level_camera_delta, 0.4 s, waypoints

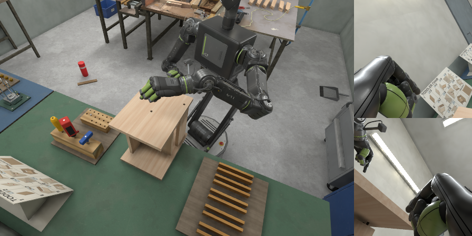R -9 675 786, -73 -3 -68, 1 -100 4, 0, tips 21 44 80, 18 48 125, 6 44 75, -10 40 66, -22 39 60. L -91 490 493, -71 70 -9, 66 70 26, 0, tips 21 -44 80, 18 -48 125, 6 -43 74, -10 -40 67, -22 -39 59. Base. Camera 1778, 4 77 64, 100 -6 0

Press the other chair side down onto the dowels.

R500500500t501501500i500500500m500500501r500500500l500500500 L502508510499503493500t500499500i500500500m500500501r500500500l500500500 B500500500
